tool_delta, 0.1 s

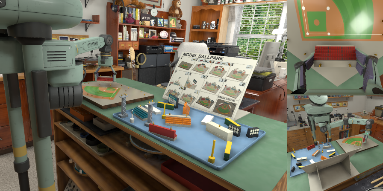R -227 290 1336, 1 100 -1, -100 1 5, 99. Base. Camera 349, 1 27 96, 100 -5 0

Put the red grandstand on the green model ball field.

R491504507499499500490 B500500500
